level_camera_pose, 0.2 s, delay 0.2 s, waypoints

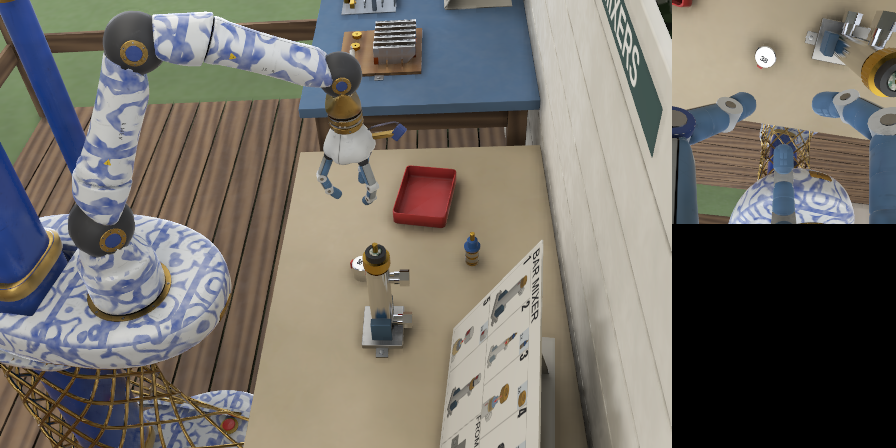R -67 952 1101, 1 100 1, -41 1 -91, 51, tips 0 -33 146, 29 17 146, -29 16 146. Base. Camera 1227, -7 68 73, 99 11 0
R483738525501600501459501409051t500500500i500500500m500500500 B500500500

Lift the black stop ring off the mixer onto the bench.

R490738500501600500432501426050t500501500m501500500
